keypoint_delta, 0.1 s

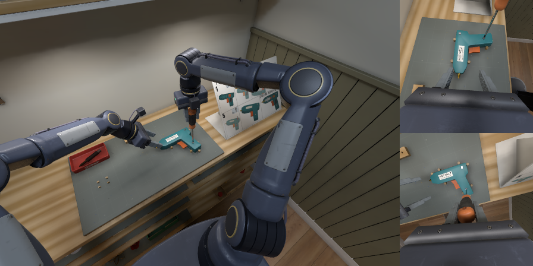R -31 476 493, 0 100 0, 92 0 38, 33. L -189 580 460, 50 80 33, 55 0 -83, 62. Base. Camera 1488, 0 76 65, 100 0 0

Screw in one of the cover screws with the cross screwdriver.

R499500499530500513470500488 L500500500500500500500500500 B500500500
